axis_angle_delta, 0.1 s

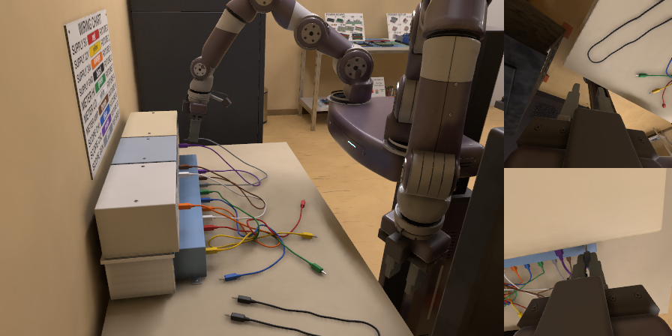R 533 -287 955, 17 0 -99, -1 -100 0, 11. L 200 445 956, -10 -18 -98, 41 -90 12, 32. Base. Camera 551 933 1415, -15 -89 -43, -99 16 1

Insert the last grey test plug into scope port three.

right position: 0.5 0.0 0.0; rotation: 0.29 -0.89 0.35 1.4; gripper: 0.0
left position: 0.0 0.0 0.0; rotation: -0.25 -0.97 -0.03 0.1
